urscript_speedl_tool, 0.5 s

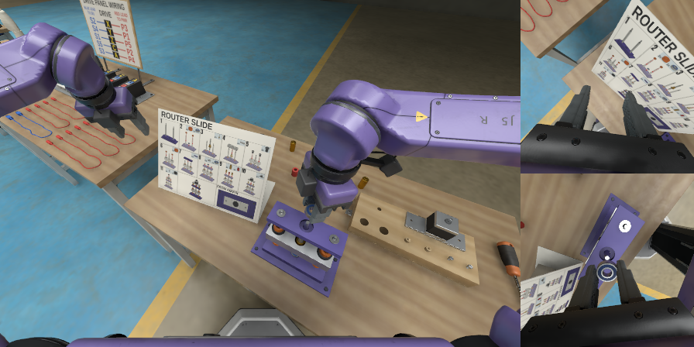R 108 352 203, 0 100 1, 19 1 -98, 30. L -331 322 418, -6 94 34, 98 0 18, 51. Base. Head 0 50. Camera 637, 0 77 64, 100 0 0

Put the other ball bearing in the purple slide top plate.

speedl(in_tool([-0.001, 0.000, 0.075, -0.02, 0.01, 0.00]), a=5) # right
rq_move(189) # right
speedl(in_tool([0.000, 0.000, 0.000, 0.00, 0.00, 0.00]), a=5) # left
rq_move(118) # left
set_base([0.000, 0.000, 0.000])
set_head([0.00, 0.00])
